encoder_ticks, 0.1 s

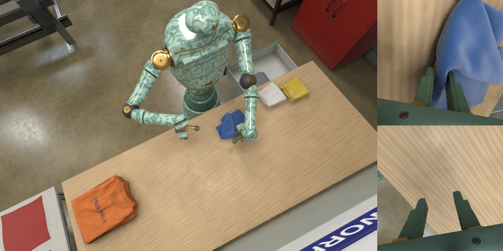R joints 58 61 -60 120 112 -117 24, 395 -288 963, 1 0 -100, 93 -36 1, 41. L joints 70 -11 -71 20 107 -113 -22, 501 37 837, -37 0 -93, -93 -1 37, 19. Torso joints 368. Base. Camera 828 -343 2189, -36 8 -93, 43 90 -9
2703,2742,1370,3416,3322,715,2322,41,2840,1927,1244,2281,3264,758,1794,19,368,0,0,2048

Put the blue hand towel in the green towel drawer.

2703,2741,1370,3416,3322,715,2323,41,2839,1933,1244,2292,3266,754,1801,28,368,0,0,2048
